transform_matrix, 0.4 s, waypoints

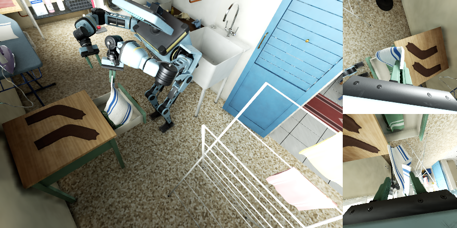R 547 -89 1045, 6 76 -64, -100 1 -8, 51. L 549 156 1104, 35 19 -92, 83 -52 21, 3. Base. Camera 796 889 1806, -43 -40 -81, -77 63 10
right matrix: 0.057 -0.997 0.057 0.547 -0.646 0.007 0.764 -0.089 -0.762 -0.080 -0.643 1.045; gripper: 0.051
left matrix: 0.442 0.828 0.346 0.549 0.832 -0.522 0.187 0.156 0.335 0.205 -0.920 1.104; gripper: 0.003
base: 0.000 0.000 0.000

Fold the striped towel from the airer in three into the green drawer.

right matrix: 0.057 -0.997 0.057 0.547 -0.645 0.007 0.764 -0.089 -0.762 -0.080 -0.643 1.045
left matrix: 0.222 0.916 0.335 0.546 0.941 -0.292 0.172 0.144 0.255 0.277 -0.926 1.106; gripper: 0.000
